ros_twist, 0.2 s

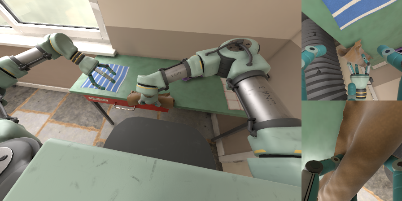R 430 73 747, 35 1 -94, -94 -1 -35, 57, tips 0 -23 149, 36 23 147, -36 23 147. L 449 306 848, 1 -64 -76, 100 1 0, 103, tips 0 60 147, 51 -30 147, -51 -30 147. Base. Head 10 56. Camera 95 15 1247, 55 9 -83, 17 -99 0

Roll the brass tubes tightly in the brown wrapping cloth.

right_twist: {linear: {x: 0.000, y: -0.001, z: 0.006}, angular: {x: -0.02, y: -0.14, z: 0.00}}
right_gripper: {position: 0.042}
right_thumb: {thumb_x: 0.000, thumb_y: 0.000, thumb_z: 0.000}
right_index: {index_x: 0.000, index_y: 0.000, index_z: 0.000}
right_middle: {middle_x: 0.000, middle_y: 0.000, middle_z: 0.000}
left_twist: {linear: {x: 0.000, y: 0.000, z: 0.000}, angular: {x: 0.00, y: 0.00, z: 0.00}}
left_gripper: {position: 0.103}
left_thumb: {thumb_x: 0.000, thumb_y: 0.000, thumb_z: 0.000}
left_index: {index_x: 0.000, index_y: 0.000, index_z: 0.000}
left_middle: {middle_x: 0.000, middle_y: 0.000, middle_z: 0.000}
cmd_vel: {linear: {x: 0.000, y: 0.000}, angular: {z: 0.00}}
head: {pan: 0.00, tilt: 0.00}
